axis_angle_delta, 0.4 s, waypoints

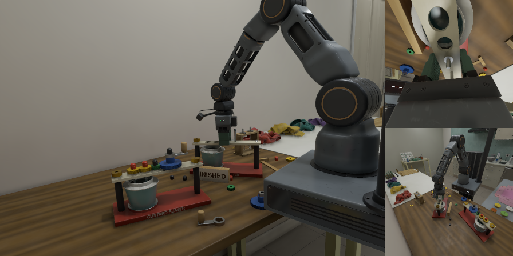R 479 -38 126, -1 1 -100, 52 -85 -1, 44. Base. Camera -107 691 365, 71 -68 -19, -70 -71 -6

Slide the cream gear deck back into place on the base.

position: 3.9 -0.9 1.2; rotation: 0.01 -0.15 0.99 4.4; gripper: 3.4
base: 0.0 0.0 0.0
